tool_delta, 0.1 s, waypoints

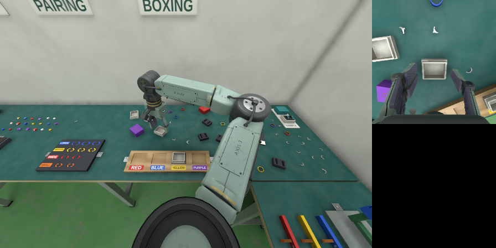R -135 466 444, 1 100 0, 87 -1 -50, 71. Base. Head 0 45. Camera 506, 0 71 71, 100 0 0

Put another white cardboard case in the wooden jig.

R500501515500500501484 B499500500 E502497
